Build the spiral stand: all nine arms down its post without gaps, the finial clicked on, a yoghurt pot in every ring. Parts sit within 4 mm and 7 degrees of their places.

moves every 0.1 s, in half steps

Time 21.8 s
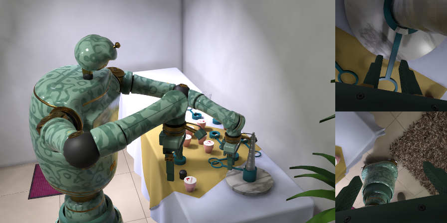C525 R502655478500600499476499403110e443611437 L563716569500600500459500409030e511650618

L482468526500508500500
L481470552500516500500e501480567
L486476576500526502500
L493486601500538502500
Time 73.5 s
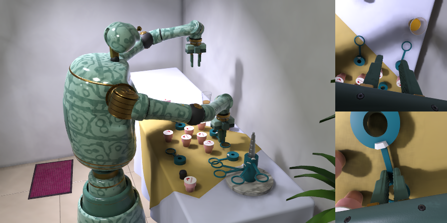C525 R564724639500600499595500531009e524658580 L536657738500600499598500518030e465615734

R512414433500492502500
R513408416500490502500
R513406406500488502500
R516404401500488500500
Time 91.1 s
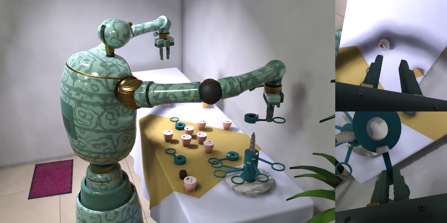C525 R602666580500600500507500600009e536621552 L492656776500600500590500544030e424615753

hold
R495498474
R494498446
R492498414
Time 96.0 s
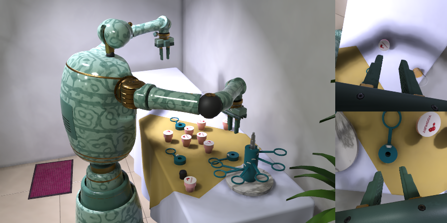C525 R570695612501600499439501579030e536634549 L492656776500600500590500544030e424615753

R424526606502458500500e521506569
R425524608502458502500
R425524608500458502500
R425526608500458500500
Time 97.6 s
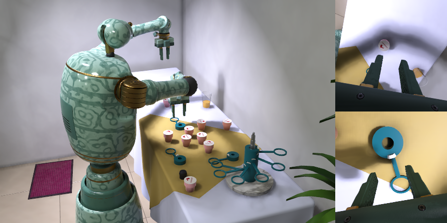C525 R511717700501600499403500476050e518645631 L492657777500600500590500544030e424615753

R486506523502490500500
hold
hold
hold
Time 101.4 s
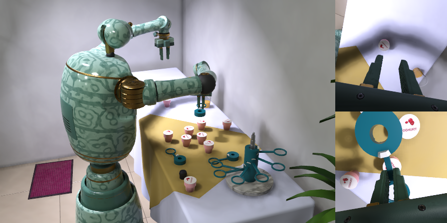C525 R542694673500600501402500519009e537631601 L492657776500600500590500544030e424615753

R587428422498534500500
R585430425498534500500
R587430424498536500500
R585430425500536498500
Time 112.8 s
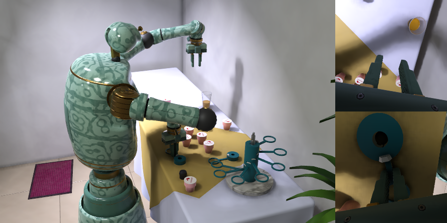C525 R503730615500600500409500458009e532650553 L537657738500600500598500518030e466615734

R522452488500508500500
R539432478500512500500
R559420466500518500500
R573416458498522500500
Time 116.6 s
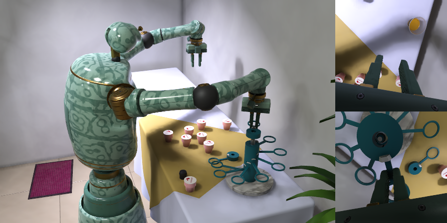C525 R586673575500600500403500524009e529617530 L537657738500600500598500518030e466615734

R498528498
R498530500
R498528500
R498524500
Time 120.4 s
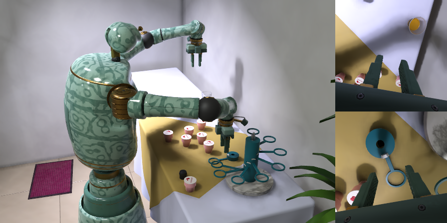C525 R561715603500600500517500401050e533634541 L537656738500600500598500518030e466615734

R489522508500478500500
hold
R500500500
hold
hold
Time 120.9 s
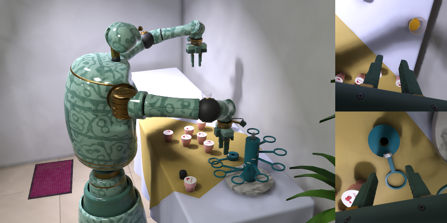C525 R560717603500600500523500403050e533635542 L537657738500600500598500518030e466615734

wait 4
R498508498500498500480
R496520499500496500500
R495534497500496500500
R495544497500496500500
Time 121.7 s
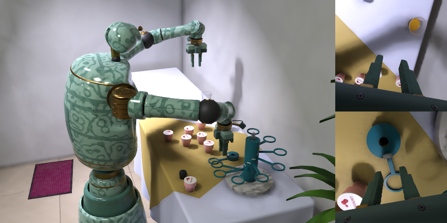C525 R560722603500600500525500403030e533637543 L537657738500600500598500518030e466615734

R496544499
R496536501
R500524500
R500512498
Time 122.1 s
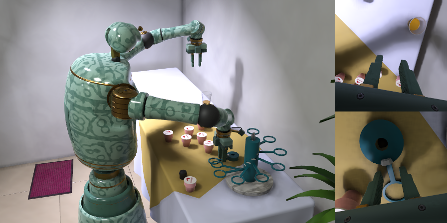C525 R560730603500600500526500403030e533642544 L537657738500600500598500518030e466615734

hold
R498502498500500500470
hold
hold
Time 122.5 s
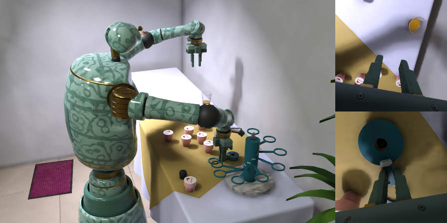C525 R560730603500600500526500403009e533642544 L537656738500600500598500518030e466615734

hold
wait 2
R498496500
R500488500
R502472500
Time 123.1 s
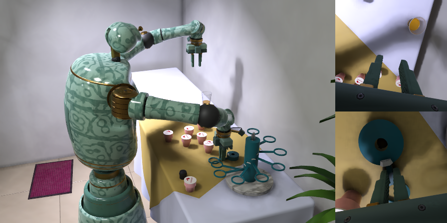C525 R560729603500600500526500404010e533642544 L538657738500600500598500518030e466615734

R502454498502502500500
R507430495502508500500
R513408491500514500500
R518390488498520500500
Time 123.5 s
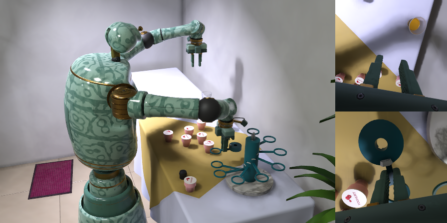C525 R562713602500600501519501402010e533634541 L537657738500600500598500518030e466615734

R524376487500526500500
R526368485500528500500
R527370483500530500500
R533386480498536500500
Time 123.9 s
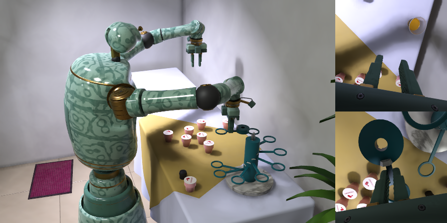C525 R567686598500600501498501400010e531620537 L537656738500600500598500518030e466615734

R542404476498546500500
R555430469500560500500
R566450463500570500500
R571466458500576498500
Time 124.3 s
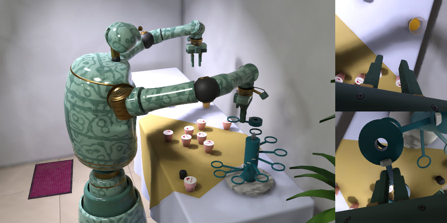C525 R580672591499600501454500411010e530613538 L537657738500600500598500518030e466615734

R573472458498578498500
R570474460498576498500
R563476466500568498500
R546482473500550498500
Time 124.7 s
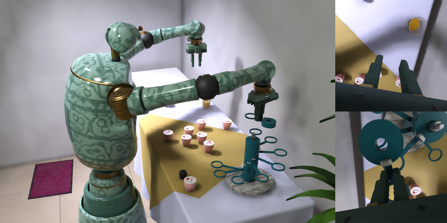C525 R594667583499600501415500448010e531614545 L537657738500600500598500518030e466615734

R529488482498532498500
R515494491498514498500
R504496497500504498500
hold
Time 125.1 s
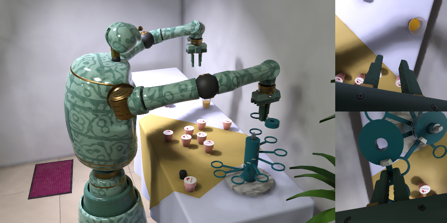C525 R597666581500600501410500456010e532614549 L537657738500600500598500518030e466615734

hold
R480498492498502500500
R460498481498504500500
R430496466500506500500
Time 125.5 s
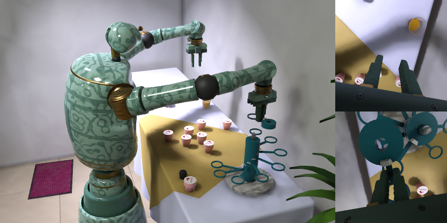C525 R591666579500600500409500458010e531613542 L538657738500600499598500518030e466615734

R411496460500508500500
R422498466
R447500478498504502500
R473500489
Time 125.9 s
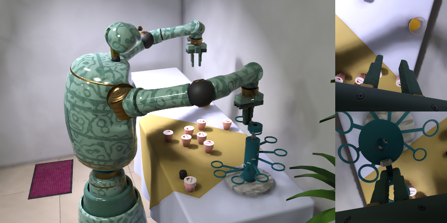C525 R577666573500600500407500462010e525611524 L537656738500600499598500518030e466615734

hold
hold
hold
R498502500
R498510500500502500500
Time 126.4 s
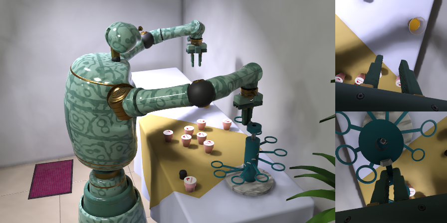C525 R577667573500600500407500462010e524611523 L537657738500600500598500518030e466615734

R498520500
R498528500
R500530500502500498500
R500528500
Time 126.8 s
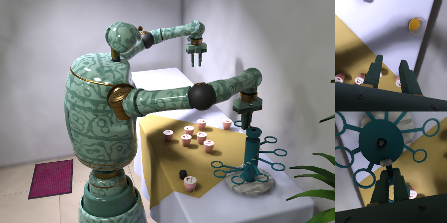C525 R577672573500600500407500463010e525614522 L537657738500600500598500518030e466615734

R498524498
R498520500
R498514500
R498508500
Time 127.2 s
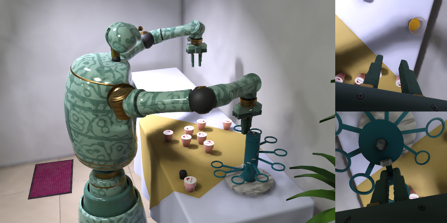C525 R577677573501600500407501463010e525616522 L538657738500600500598500518030e466615734

hold
R498502500
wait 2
R498502500500500500521
hold
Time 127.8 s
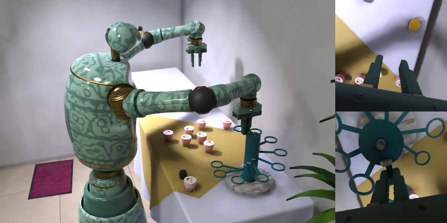C525 R577678573501600500407501463024e525616522 L537657738500600500598500518030e466615734

hold
hold
R498496500
R498492500
R498486502500500502500
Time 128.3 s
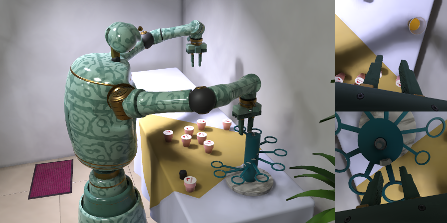C525 R577677573501600500407501463031e525616522 L537656738500600500598500518030e466615734

R497482505
R496478509
R492476514
R485476517
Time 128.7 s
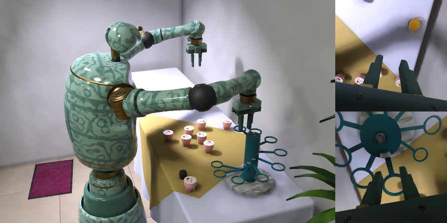C525 R576673575500600500407500463031e525614523 L537656738500600500598500518030e466615734

R475478519
R454484517
R426492516
R405510514500498500522
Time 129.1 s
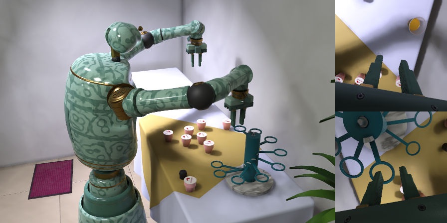C525 R567670579500600500407500463031e524612521 L537657738500600499598500518030e466615734

R395532514
R398560511500498502500
R410584509
R418600509
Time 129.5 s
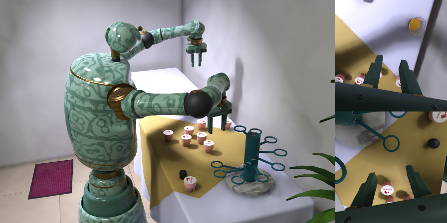C525 R546682581500600500408500461053e522618514 L537656738500600499598500518030e466615734

R422608509500498502500
R426606508
R430600507
R442580507
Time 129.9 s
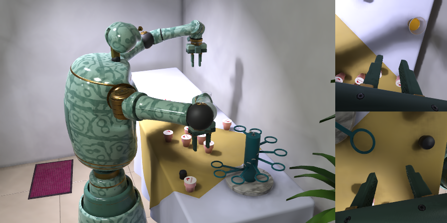C525 R531704583500600500408500461053e523629515 L537656738500600500598500518030e466615734

R458556506502498500500
R476530503
R490512500
hold
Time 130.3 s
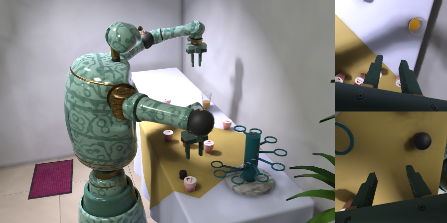C525 R525713584500600500408500460053e524634516 L537656738500600500598500518030e466615734

R500500500
hold
hold
B499499500
B492495500
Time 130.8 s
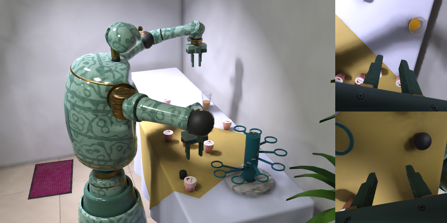C525 R525713584500600500408500460053e524634516 L537657738500600499598500518030e466615734

B480489501
B469482502
B464478503
B466480502
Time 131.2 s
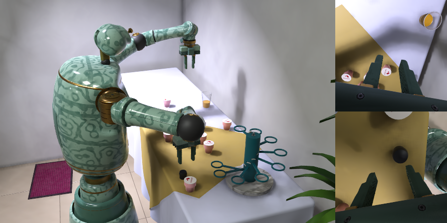C525 R514712573500600500409500459053e515634507 L525656727500600500598500519030e456615724

B476486501
B489494501
hold
hold
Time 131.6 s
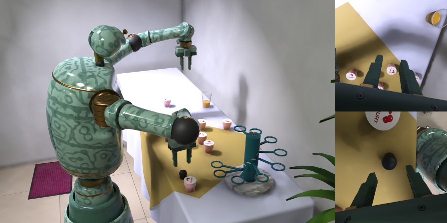C525 R511713571500600500409500459053e510634502 L522657725500600500598500519030e451615719

hold
hold
hold
hold
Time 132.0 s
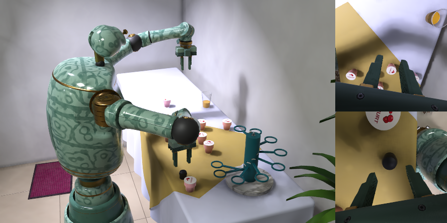C525 R511713570500600500409500459053e510634502 L522656724500600500598500519030e451615719

R500510500
R500522500
R502540500
R504552501
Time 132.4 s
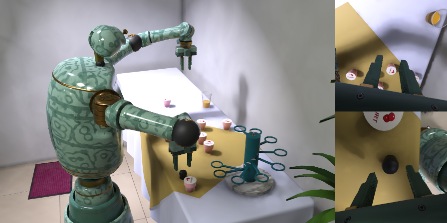C525 R511719570500600500409500459053e511637503 L522656724500600500598500519030e451615719

R502552500
R500544500
R498530500
R498516500
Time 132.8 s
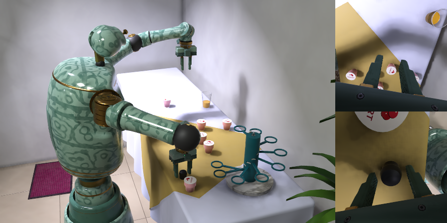C525 R511728571500600500409500459053e511642505 L522656724500600500598500519030e451615719

hold
hold
R500498500500500498460
R500498500500500498460
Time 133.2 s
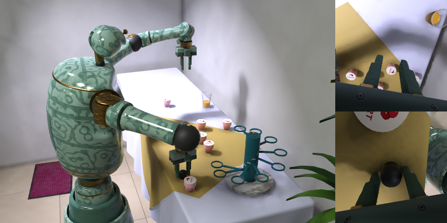C525 R511728571500600500409500459035e511643505 L522656724500600500598500519030e451615719

R498500500500500500460
hold
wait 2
R504484497
R509466496
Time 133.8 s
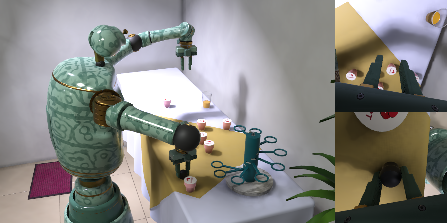C525 R512727570500600500409500459034e511642505 L522657724500600500598500519030e451615719

R525442493
R544422487
R566410481
R581408476
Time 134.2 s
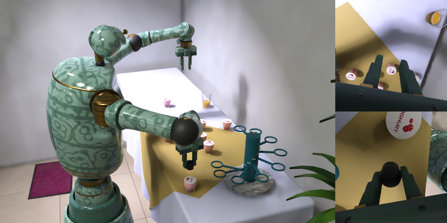C525 R521712568500600500409500459034e510633500 L522656724500600500598500519030e451615719

R589406475
R591406475
R593406474
R593406474
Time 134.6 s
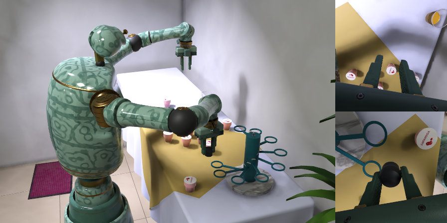C525 R540692562500600501409500459034e508623499 L522657724500600500598500519030e451615719

R591406477
R589408477
R583414478
R576422480
